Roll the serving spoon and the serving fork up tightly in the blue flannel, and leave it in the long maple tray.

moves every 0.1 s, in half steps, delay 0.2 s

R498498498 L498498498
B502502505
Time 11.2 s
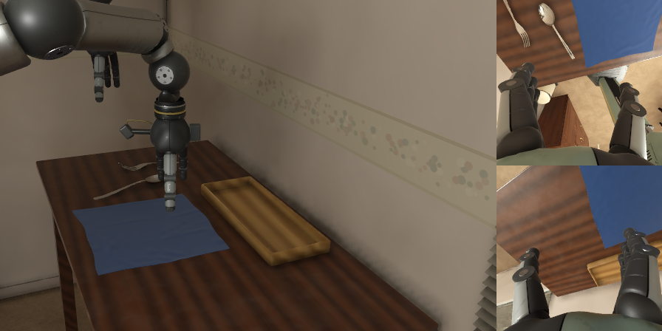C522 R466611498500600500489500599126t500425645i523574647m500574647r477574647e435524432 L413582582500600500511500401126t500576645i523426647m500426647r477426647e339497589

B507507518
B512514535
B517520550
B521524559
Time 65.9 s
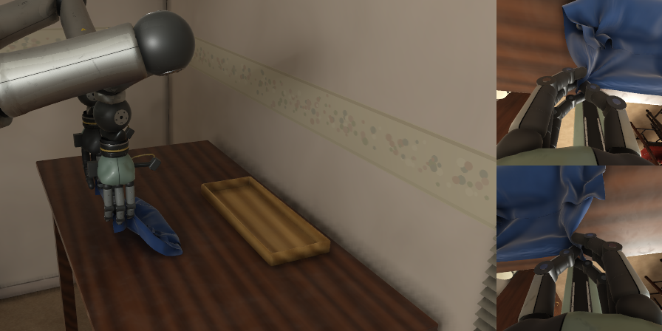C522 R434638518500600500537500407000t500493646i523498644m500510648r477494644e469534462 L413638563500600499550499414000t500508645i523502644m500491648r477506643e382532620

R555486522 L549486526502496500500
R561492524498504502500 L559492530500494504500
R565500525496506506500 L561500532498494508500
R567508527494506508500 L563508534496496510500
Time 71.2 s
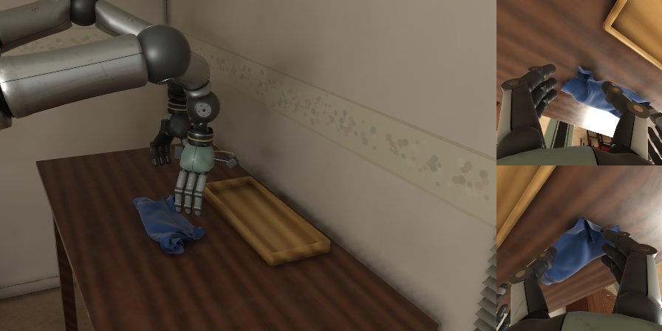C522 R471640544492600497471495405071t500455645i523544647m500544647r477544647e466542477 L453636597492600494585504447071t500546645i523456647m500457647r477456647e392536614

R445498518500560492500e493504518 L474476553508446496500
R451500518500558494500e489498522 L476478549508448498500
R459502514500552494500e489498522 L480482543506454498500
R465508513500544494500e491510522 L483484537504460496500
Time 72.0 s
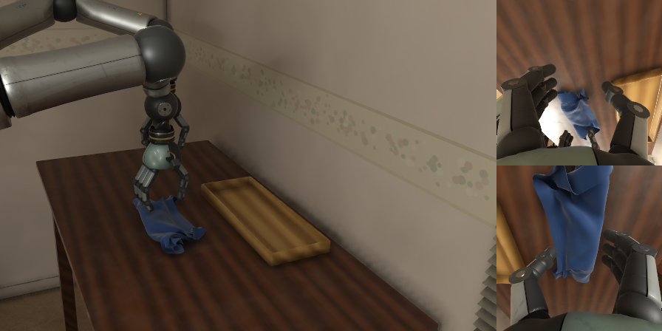C522 R452644552500600499413500450071t500455645i523544647m500544647r477544647e463544485 L445629617499600499599502513071t500546645i523456647m500457647r477456647e376536624

R494508500
R498500498
hold
hold
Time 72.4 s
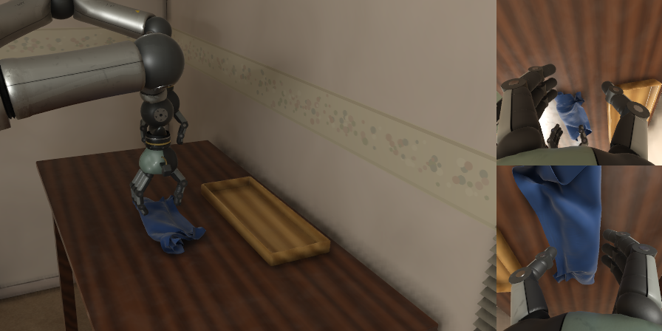C522 R451647554500600499410500456071t500455645i523544647m500544647r477544647e462547487 L444628619500600499598501519071t500546645i523456647m500457647r477456647e375535624

R492512496502502500500
R484526497504504500500
R486534497
R494534498
R496530498
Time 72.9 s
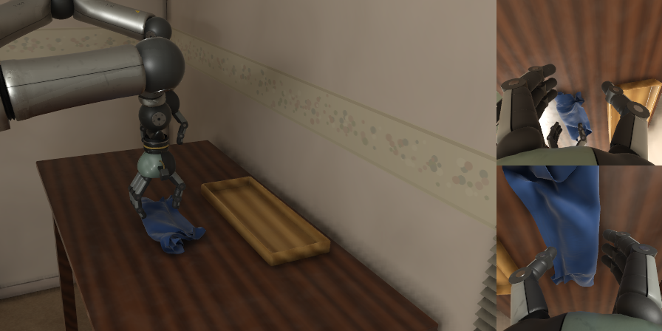C522 R449651554500600500409500458071t500455645i523544647m500544647r477544647e462550487 L444628619499600499598501519071t500546645i523456647m500457647r477456647e375535624

R498524498
R500518498
R500510496
R498504496
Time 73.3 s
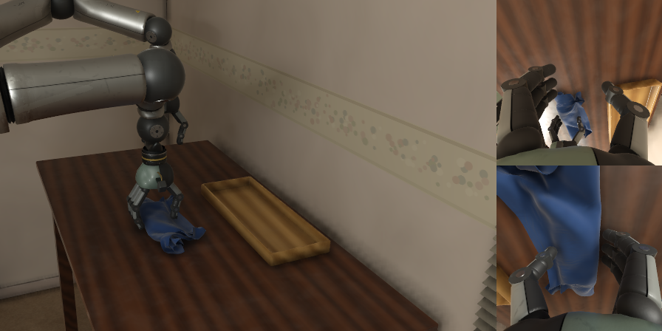C522 R448657554500600500409500458071t500455645i523544647m500544647r477544647e462554488 L444628619499600499598501519071t500546645i523456647m500457647r477456647e375535624

hold
Rm500501500
hold
Rt500502500i500498500m500498500r500498500
Rt500505500i500495500m500495500r500495500
hold
Rt500505500i500495500m500495500r500495500
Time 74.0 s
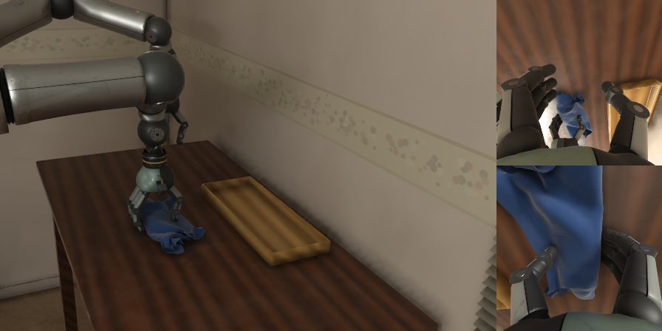C522 R448658554500600500409500458070t500455645i523543647m500543647r477544647e462555488 L444628619499600499598501519071t500546645i523456647m500457647r477456647e375535624

Rt500505500i500495500m500495500r500495500
Rt500505500i500495500m500495500r500495500
Rt500505500i500495500m500495500r500495500
Rt500505500i500495500m500495500r500495500
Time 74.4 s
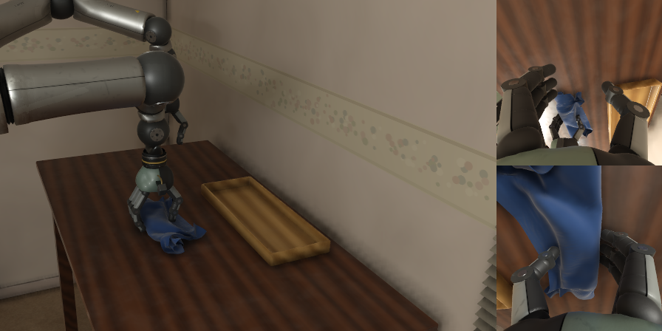C522 R448658554499600500409500458061t500460645i523539647m500539647r477539646e462555488 L444628619500600499598501519071t500546645i523456647m500457647r477456647e375535624

Rt500505500i500495500m500495500r500495500
Rt500505500i500495500m500495500r500495500
Rt500505500i500495500m500495500r500495500
Rt500505500i500495500m500495500r500495500
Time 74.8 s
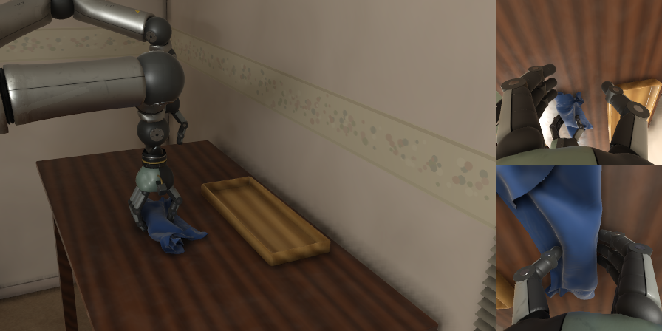C522 R448658554500600501409500458052t500465645i523535647m500534647r477534647e462555488 L444628619499600499598501519071t500546645i523456647m500457647r477456647e375535624

Rt500505500i500495500m500495500r500495500
Rt500506500i500495500m500495500r500495500
Rt500506500i500495500m500495500r500495500
Rt500506500i500495500m500495500r500495500
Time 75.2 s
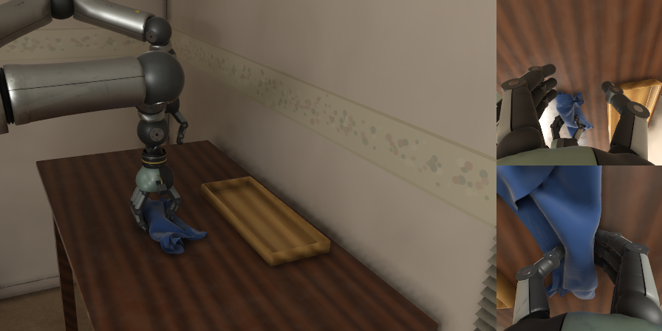C522 R448658554500600501409500458043t500469645i523531647m500529647r477529647e462555488 L444628619499600499598501519071t500546645i523456647m500457647r477456647e375535624

Rt500506500i500495500m500495500r500495500
Rt500506500i500495500m500495500r500495500
Rt500506500i500495500m500495500r500495500
Rt500506500i500495500m500495500r500495500
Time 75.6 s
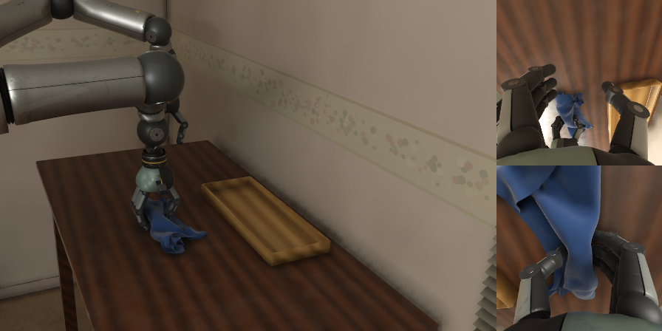C522 R448658554500600501409500458031t500475645i523526647m500524647r477524647e462554488 L444628619499600499598501519071t500546645i523456647m500457647r477456647e375535624

Rt500506500i500494500m500495500r500494500
Rt500506500i500494500m500495500r500494500
Rt500506500i500494500m500494500r500494500
Rt500506500i500494500m500494500r500494500
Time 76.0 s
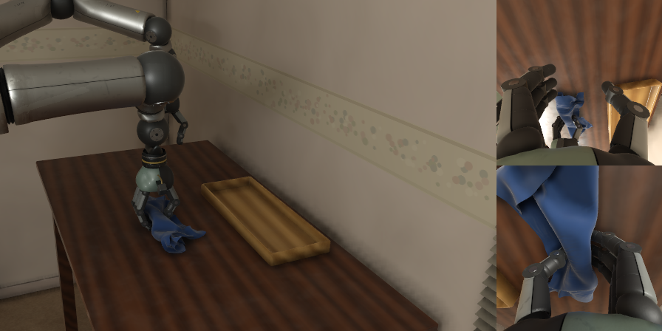C522 R449658554500600501409501458022t500479645i523522647m500519647r477519647e462554488 L444628619500600499598501519071t500546645i523456647m500457647r477456647e375535624

Rt500506500i500494500m500494500r500494500
Rt500506499i500494499m500494499r500494499
Rt500506499i500493499m500494499r500493499
Rt500502499i500493499m500494499r500493499
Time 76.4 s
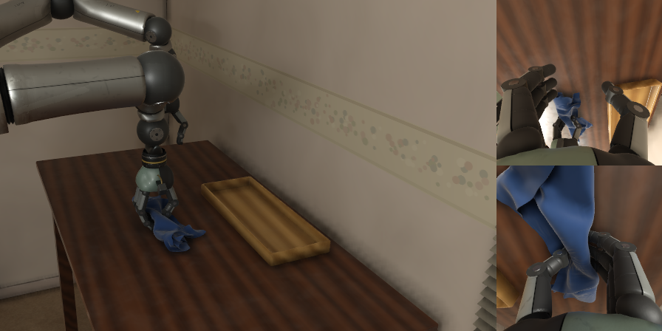C522 R448658554500600501409501458011t500484646i523516647m500513647r477514647e462554488 L444628619500600499598501519071t500546645i523456647m500457647r477456647e375535624

hold
Ri500493499m500493499r500493499
Rt500503499i500493499m500493499r500492499
Rt500503499i500493499m500493499
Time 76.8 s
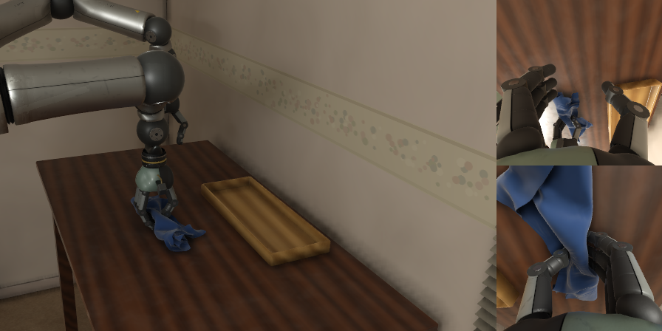C522 R448658554500600501409500458010t500483646i523513648m500510647r477511648e462554488 L444628619500600499598501519071t500546645i523456647m500457647r477456647e375535624

Rt500503499i500492499m500492499r500492499
Ri500492499m500492499r500491499
Ri500491498m500492498r500491498
Rt500504498i500491498
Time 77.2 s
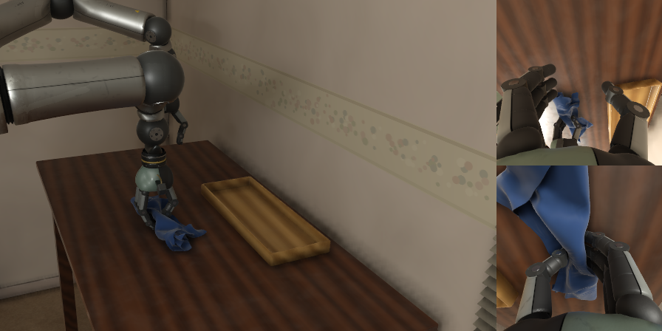C522 R448658554500600501409500458010t500480646i523510648m500508648r477509648e462554488 L444628619500600499598501519071t500546645i523456647m500457647r477456647e375535624

Rt500510497i500494497r500493497
Rt500515495i500492496m500492496r500491496
Rt500520493i500491495m500490495r500489495
Rt500519493
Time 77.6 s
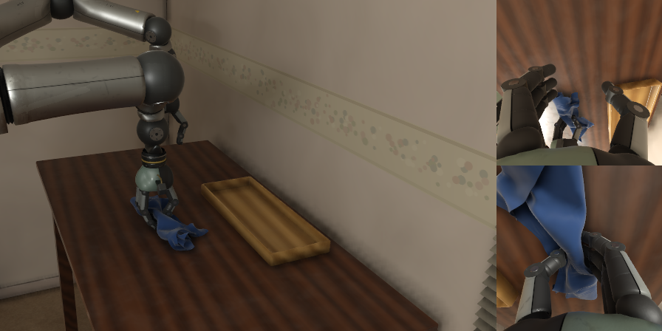C522 R448658554500600501409500458009t500478646i523507648m500505648r477507648e462554488 L444628619500600499598501519071t500546645i523456647m500457647r477456647e375535624

hold
hold
hold
R504494498
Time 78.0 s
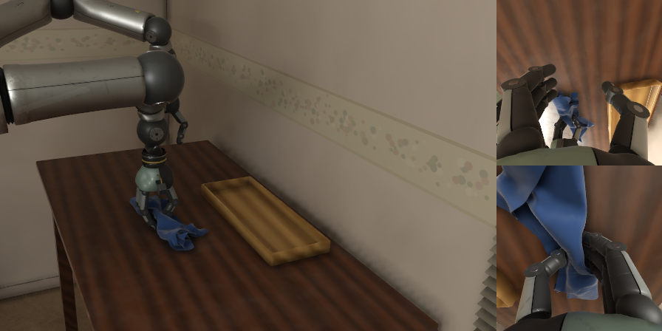C522 R448658554500600501409500458009t500479646i523507648m500506648r477507648e462554488 L444628619500600499598501519071t500546645i523456647m500457647r477456647e375535624

R508482500
R510468504
R510458504
R512450504498498500500
R514448505
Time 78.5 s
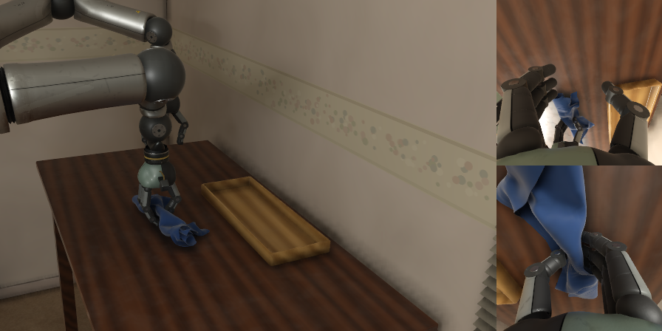C522 R450653555500600501409500458009t500479646i523507647m500505648r477507648e462551487 L444628619499600499598501519071t500546645i523456647m500457647r477456647e375535624

R514452507
R512460504e490466506
R506474502e492472504
hold
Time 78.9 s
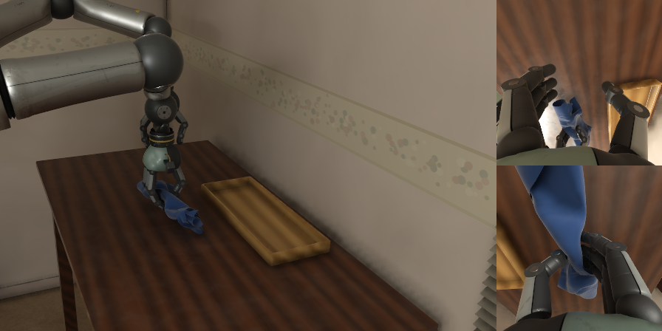C522 R453643556500600499410499457009t500479646i523507647m500505648r477507648e461544488 L444628619500600499598501519071t500546645i523456647m500457647r477456647e375535624

hold
hold
hold
hold
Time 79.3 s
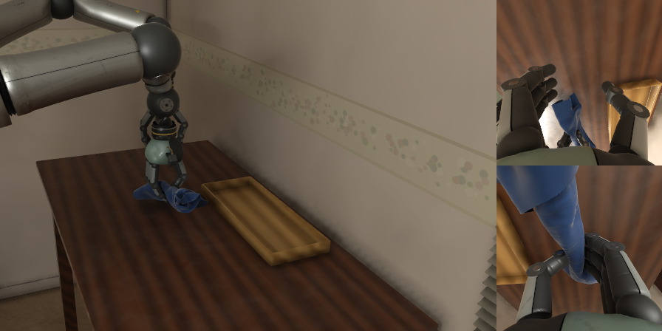C522 R454641557500600499410500457001t500485645i523502645m500504647r477501646e460543488 L444628619500600499598501519071t500546645i523456647m500457647r477456647e375535624

hold
hold
hold
R500498496
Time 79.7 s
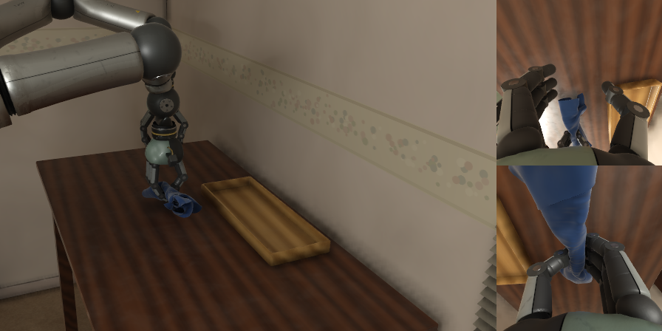C522 R454642557500600499410500457001t500485645i523502645m500504647r477500646e460543488 L444628619499600499598501519071t500546645i523456647m500457647r477456647e375535624

hold
R512498496504498500500
R528496495510498504500
R544496494516498507500
R556498494520500509500
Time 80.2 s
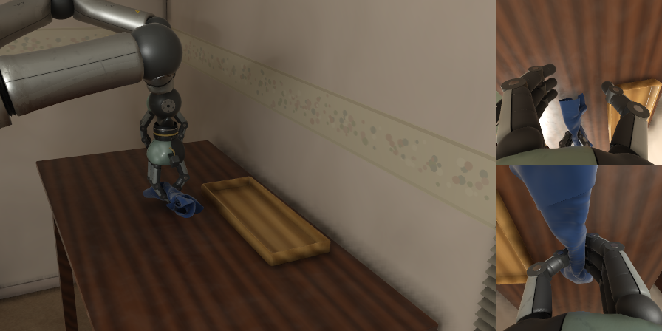C522 R457641557499600503410500456001t500485645i523502645m500504647r477500646e462543485 L444628619500600499598501519071t500546645i523456647m500457647r477456647e375535624

R562498494522500509500
R560496494522498509500
R554496494520498509500
R544496494516498507500
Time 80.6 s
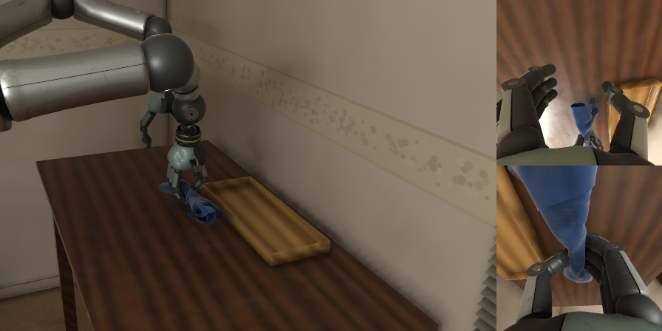C522 R470641556491598518410501456001t500485645i523502645m500504647r477500646e469546472 L444628619499600499598501519071t500546645i523456647m500457647r477456647e375535624

R528498497510500504500
R510498498
R500496498502500500500
hold
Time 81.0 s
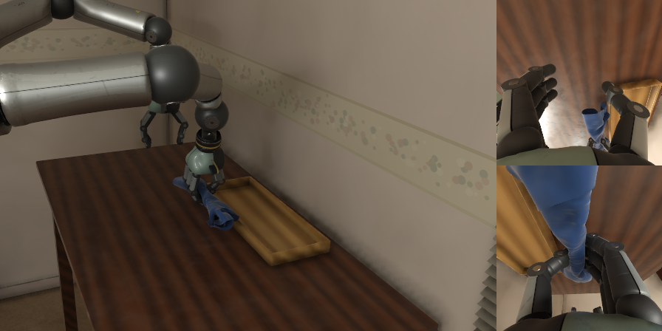C522 R477641556488596526411501455001t500485645i523502645m500504647r477500646e470548467 L444628619499600499598501519071t500546645i523456647m500457647r477456647e375535624

hold
hold
hold
hold
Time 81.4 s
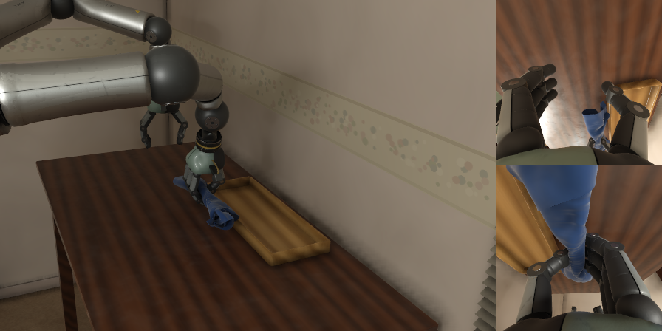C522 R477641556488596526411501455001t500485645i523502645m500504647r477500646e471548467 L444628619499600499598501519071t500546645i523456647m500457647r477456647e375535624

hold
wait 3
R514502499
R532504503502500502500
R544506504
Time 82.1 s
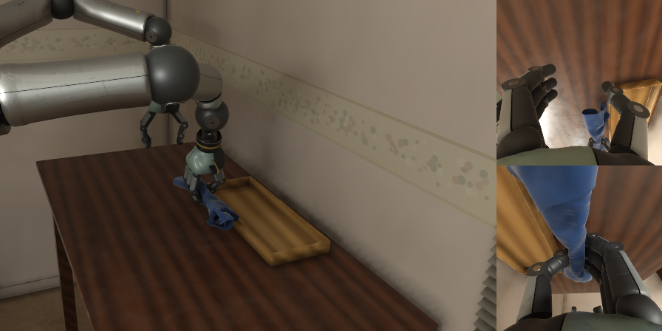C522 R477641556488596526411501455001t500485645i523502645m500504647r477500646e470548467 L444628619499600499598501519071t500546645i523456647m500457647r477456647e375535624

R550506506504500500500
R556508508504502498500
R559510512504502496500
R561512518504502494500
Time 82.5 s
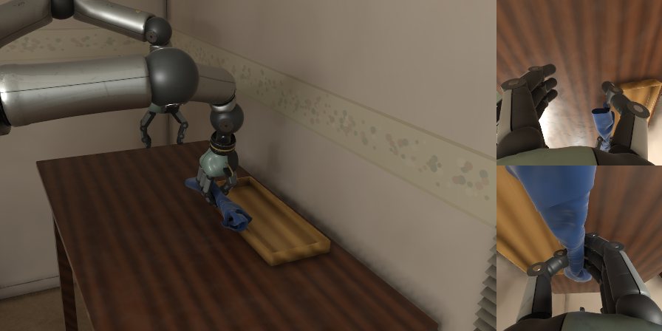C522 R488643558487595528411501455001t500485645i523502645m500504647r477500646e469551471 L444628619499600499598501519071t500546645i523456647m500457647r477456647e375535624

R559516520504504490500
R551522520501504486500
R545526518497504480500
R535524517493504478500
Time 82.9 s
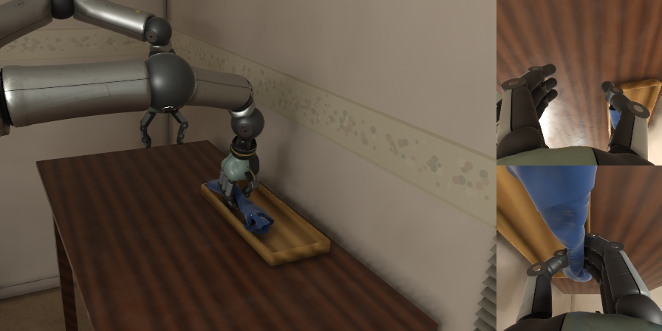C522 R501647562493595530410506457001t500485645i523502645m500504647r477500646e466555480 L444628619499600499598501519071t500546645i523456647m500457647r477456647e375535625

R527520513491504480500
R520514509489502484500
R516510507489502486500
R510508506492502488500
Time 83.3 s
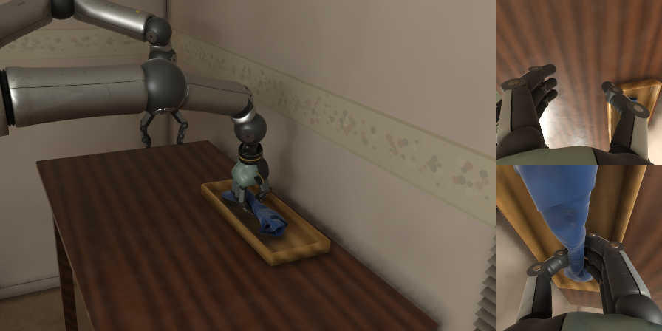C522 R509653566507597525410517459001t500485645i523502645m500504647r477500646e460559491 L444628619499600499598501519071t500546645i523456647m500457647r477456647e375535625

R508506502494500490500
hold
Rt500510496i500498500m500493497r500499500
Rt500505498i500500501m500495498r500502501
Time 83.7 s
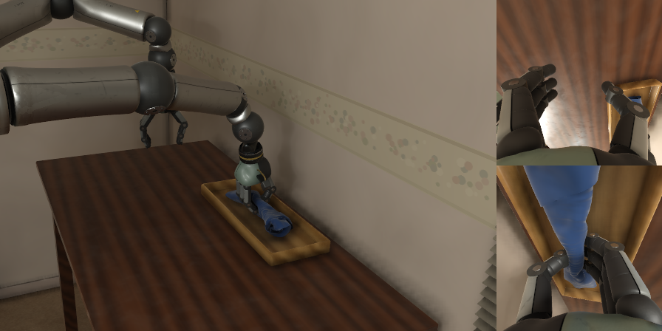C522 R512654568514597519412521458001t500485645i523501645m500504647r477498644e455562498 L444628619500600499598500519071t500546645i523456647m500457647r477456647e375535624

hold
hold
hold
R498498496500500500500
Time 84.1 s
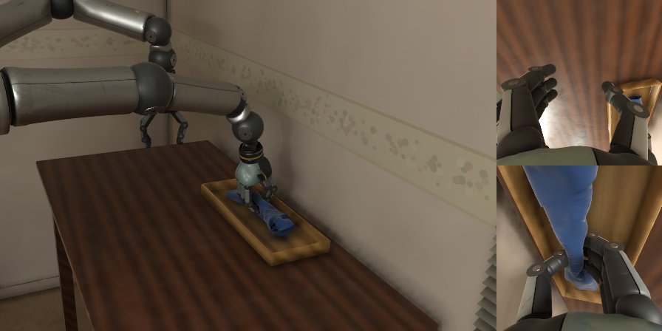C522 R512654568514597519412521458002t500484645i523502646m500504647r477498644e455562498 L444628619499600499598501519071t500546645i523456647m500457647r477456647e375535624

hold
hold
hold
hold
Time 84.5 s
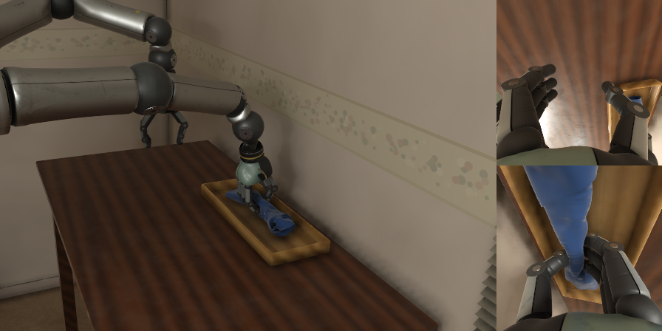C522 R513654569514597519412521458002t500485645i523502646m500504647r477499645e455562498 L444628619499600499598501519071t500546645i523456647m500457647r477456647e375535624

R496496496
hold
hold
hold
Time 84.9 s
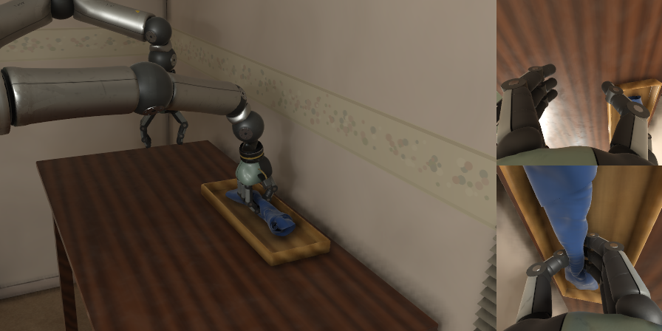C522 R513653569514597519412521458002t500485645i523502646m500504647r477500645e455562498 L444628619499600499598501519071t500546645i523456647m500457647r477456647e375535624

hold
R496502492t500503499i500503500m500499499r500504501
R494506492t500494500i500514501m500511500r500514502
R494506492t500486500i500522501m500519500r500527502
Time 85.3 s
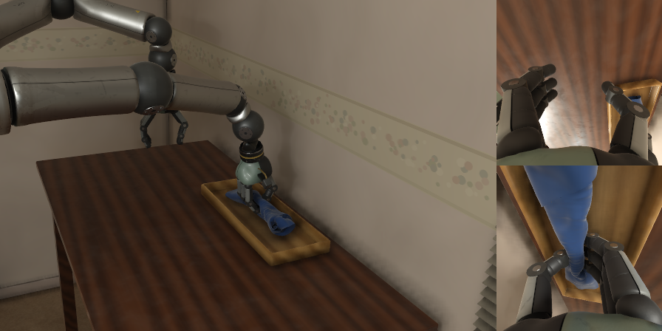C522 R513653569514597519412521458002t500485645i523502646m500504647r477500645e455562498 L444628619499600499598501519071t500546645i523456647m500457647r477456647e375535624

Rt500483501i500525501m500522500r500525503
Rt500487500i500518500m500519499r500526503
Rr500525502
Rm500506500r500511501
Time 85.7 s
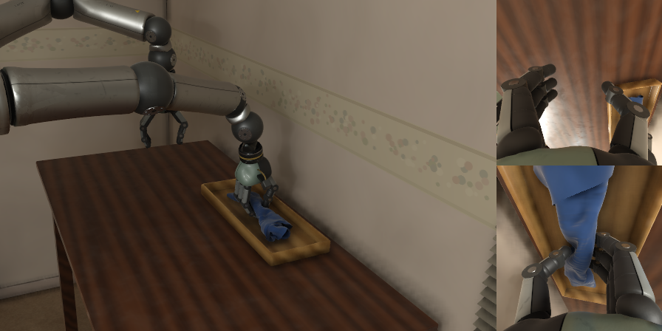C522 R512654568514597519412521458031t500473645i523524647m500522647r477519646e455562497 L444628619500600499598501519071t500546645i523456647m500457647r477456647e375535624

Rr500503500
Rr500497500
hold
hold
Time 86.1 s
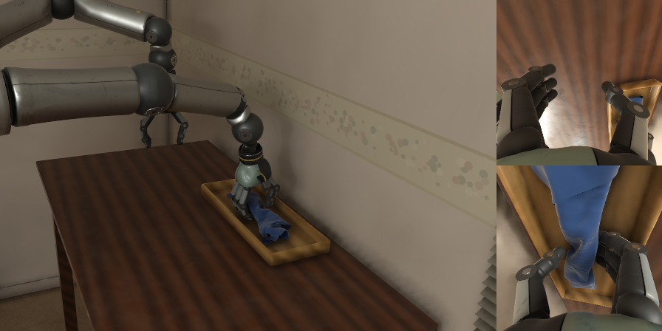C522 R512655568514597519412521458045t500468645i523530647m500530647r477533647e455562497 L444628619499600499598501519071t500546645i523456647m500457647r477456647e375535624

R498496494
hold
hold
R496496496
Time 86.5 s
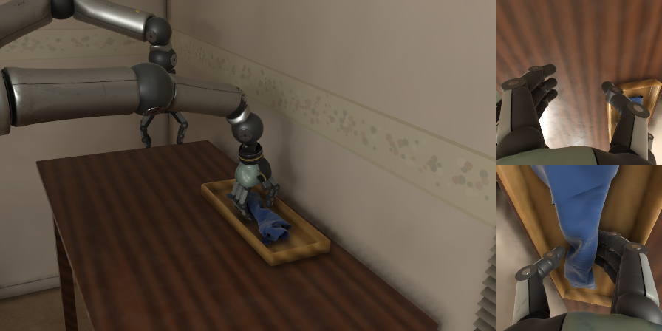C522 R512654568514597519412521458045t500468645i523530647m500531647r477531647e456562497 L444628619499600499598501519071t500546645i523456647m500457647r477456647e375535624

hold
R496496494
R496496494
R496488494
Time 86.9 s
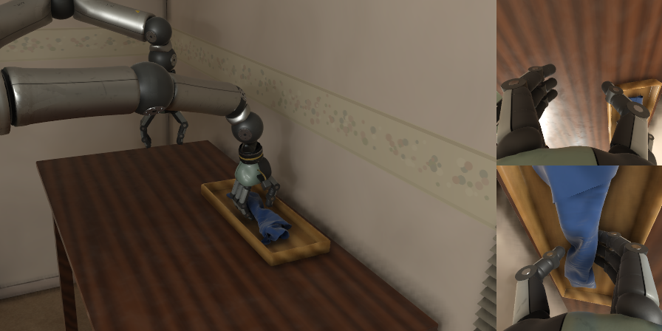C522 R512654568514597519412521458045t500468645i523530647m500531647r477531647e456561497 L444628619499600499598501519071t500546645i523456647m500457647r477456647e375535624

R496476494
R494458490
R490440488
R487430472498502500500
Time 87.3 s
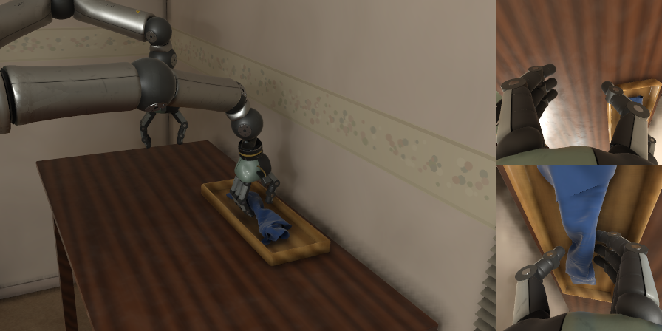C522 R512649568514597519412521458045t500468645i523530647m500531647r477531647e458557495 L444628619499600499598501519071t500546645i523456647m500457647r477456647e375535624

R480430449494502498500
R475432431492500498500
R475432423492500498500
R477440425492500498500
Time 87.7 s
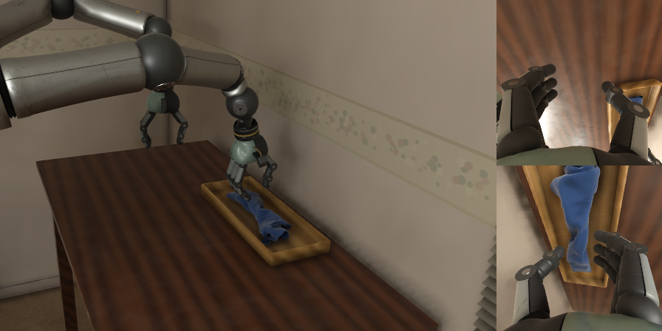C522 R508634559516597516412521458045t500468645i523530647m500531647r477531647e464543482 L444628619499600499598501519071t500546645i523456647m500457647r477456647e375535624

R477448433492500498500
R482458447492500498500
R486466459494500498500
R491480474
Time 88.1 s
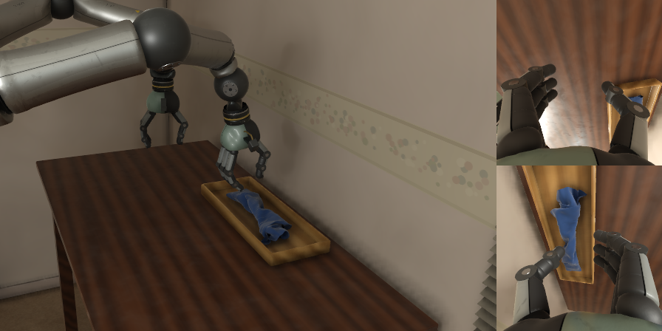C522 R504622544518598510412521456045t500468645i523530647m500531647r477531647e467533469 L444628619499600499598501519071t500546645i523456647m500457647r477456647e375535624

R496492488
hold
hold
R498498498
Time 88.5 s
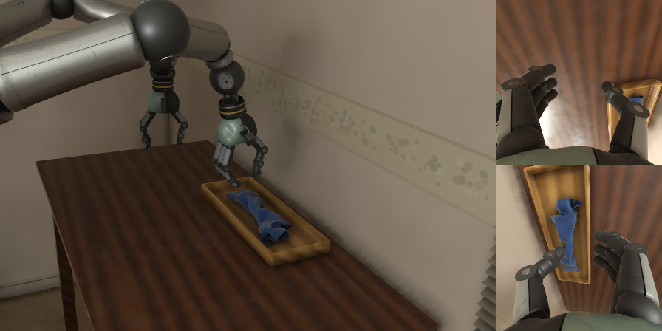C522 R503620541519598509412521456045t500468645i523530647m500531647r477531647e467531466 L444628619499600499598501519071t500546645i523456647m500457647r477456647e375535624

hold
hold
hold
hold
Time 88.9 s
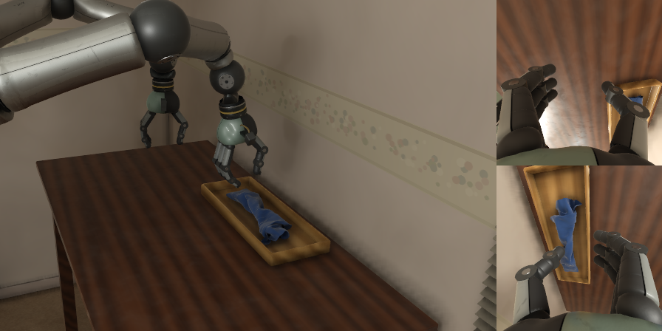C522 R503620541518598509412520456045t500468645i523530647m500531647r477531647e467531466 L444628619499600499598501519071t500546645i523456647m500457647r477456647e375535624

hold
hold
hold
hold
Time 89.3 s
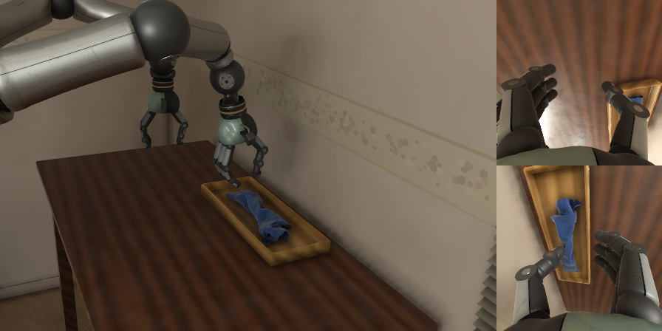C522 R503620541518598509412520456045t500468645i523530647m500531647r477531647e467531467 L444628619499600499598501519071t500546645i523456647m500457647r477456647e375535624

done
